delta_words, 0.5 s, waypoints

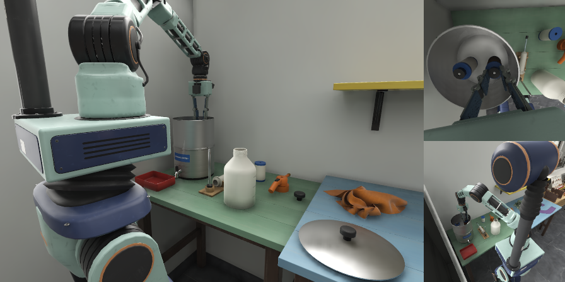R -53 121 1054, 0 100 0, 93 0 -37, 28. Base. Camera 388, 0 20 98, 100 1 0

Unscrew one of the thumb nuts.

R ccw 12 close 28 B500500500
